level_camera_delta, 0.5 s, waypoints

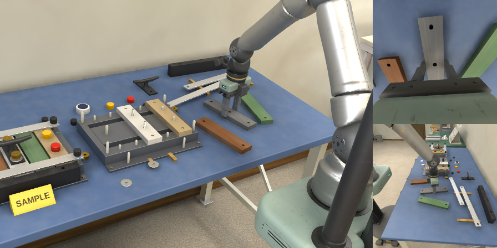R 237 791 1406, -1 100 0, 71 0 70, 46. Base. Camera 1592, 6 52 85, 99 -11 0

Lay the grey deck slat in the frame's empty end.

R498467499500500500487
